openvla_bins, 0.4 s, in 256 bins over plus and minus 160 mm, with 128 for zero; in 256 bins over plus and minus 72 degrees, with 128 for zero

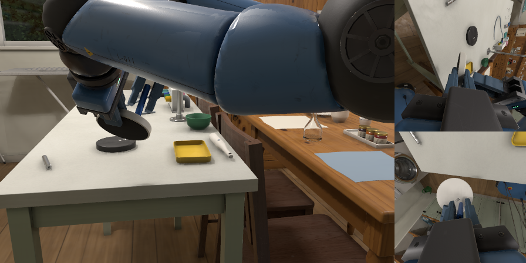R -102 -54 632, -32 92 -20, 88 37 31, 23. L -141 -31 587, -3 43 90, 22 -88 42, 15. Camera 266, 0 -97 -26

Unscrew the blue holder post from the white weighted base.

130 128 127 109 204 90 63 128 128 128 128 128 128 0
